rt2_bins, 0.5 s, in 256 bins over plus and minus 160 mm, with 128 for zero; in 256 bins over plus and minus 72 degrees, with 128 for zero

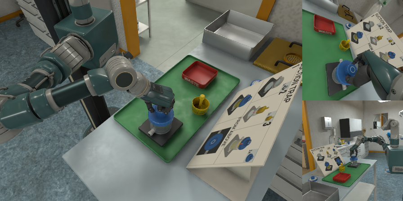R 466 -185 124, 1 0 -100, 84 55 1, 26, tips 17 19 124, 15 75 126, 7 45 64, -10 41 58, -22 40 52. Camera 630 -552 662, -30 56 -77, 90 44 -4

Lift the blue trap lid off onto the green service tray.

0 128 128 128 128 128 95 177 127 127 128 128 130 128 128 128 133 128 128 133 129 127 132
